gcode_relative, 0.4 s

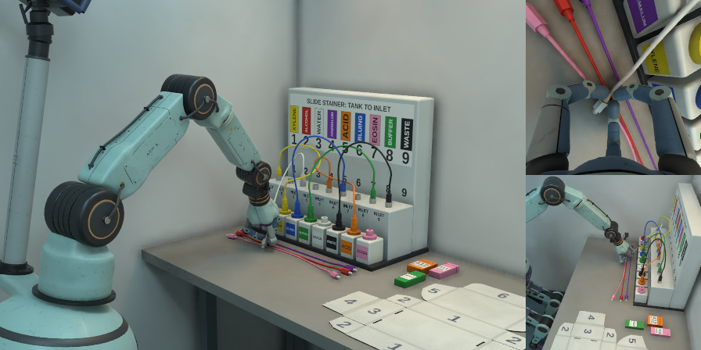R 619 191 20, 39 21 -90, 61 -79 8, 11, tips 0 -16 133, 8 4 133, -13 8 132. Base. Camera -595 -1218 610, 63 75 -21, 76 -65 0

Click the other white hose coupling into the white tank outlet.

G91 G1 X0.0 Y0.0 Z0.0 A0.0 B0.0 C0.0 S6.5
M100 (index) -4.1 -2.5 -0.7
